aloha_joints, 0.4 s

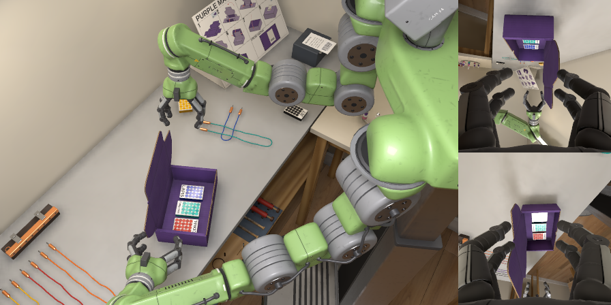R joints 2 -5 84 38 81 -159 -107, 526 -169 1046, -1 18 -98, -100 1 1, 70, tips 19 -43 147, 18 43 146, -18 44 147, -18 -43 147. L joints 26 9 54 31 120 -152 -128, 528 200 993, -2 -85 -52, 100 -2 -1, 68, tips 18 42 146, 18 -42 146, -18 -42 146, -18 42 147. Torso joints 770. Base. Camera 297 644 2043, 7 -58 -81, -99 -11 0
[0.446, 0.161, 0.935, 0.533, 2.101, -2.661, -2.227, 0.54, 0.018, 0.042, 0.146, 0.018, -0.042, 0.146, -0.018, -0.042, 0.146, -0.018, 0.042, 0.147, 0.040, -0.094, 1.465, 0.661, 1.417, -2.770, -1.868, 0.56, 0.019, -0.043, 0.147, 0.018, 0.043, 0.146, -0.018, 0.044, 0.147, -0.018, -0.043, 0.147, 0.770, 0.000, 0.000, 0.000]

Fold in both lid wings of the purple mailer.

[0.406, 0.417, 0.673, 0.467, 1.940, -2.491, -2.405, 0.42, 0.018, 0.034, 0.146, 0.018, -0.034, 0.146, -0.018, -0.034, 0.146, -0.018, 0.034, 0.147, 0.038, 0.128, 1.306, 0.534, 1.253, -2.598, -2.023, 0.44, 0.019, -0.036, 0.147, 0.018, 0.035, 0.146, -0.018, 0.036, 0.147, -0.018, -0.035, 0.147, 0.765, 0.000, 0.000, 0.000]
